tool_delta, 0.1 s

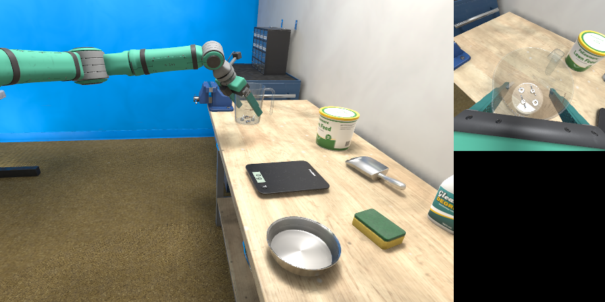R 97 329 1062, 51 76 39, 60 0 -80, 110. Camera 454, 1 44 90, 100 -3 0

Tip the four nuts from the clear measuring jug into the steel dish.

R481542477499499501490
